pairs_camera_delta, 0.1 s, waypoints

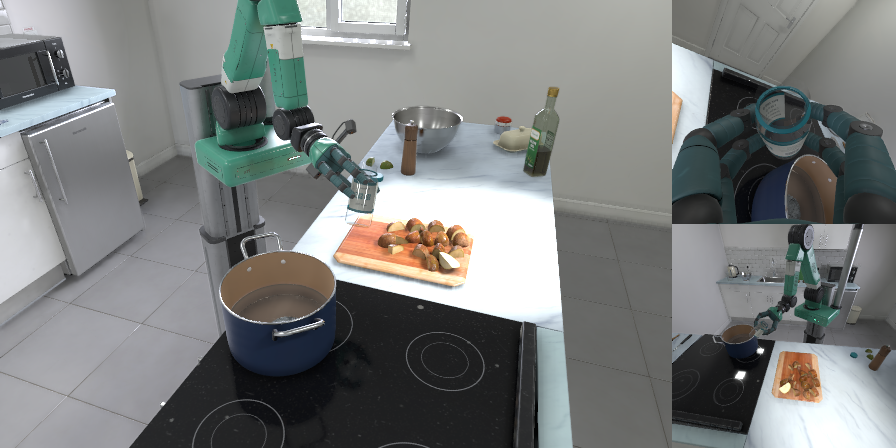R 52 -67 929, 59 65 -49, -46 -23 -86, 40, tips 19 -28 146, 18 28 146, -18 28 146, -18 -29 146. Camera 678, -1 -86 -51

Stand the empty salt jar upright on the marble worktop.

position x=+22 y=-11 z=+24 rotation rx=+4.5 ry=-0.7 rz=-0.9 grip=-15 thumb thumb_x=+0 thumb_y=+16 thumb_z=-5 index index_x=+0 index_y=-25 index_z=-8 middle middle_x=+0 middle_y=-26 middle_z=-8 ring ring_x=+0 ring_y=+26 ring_z=-8
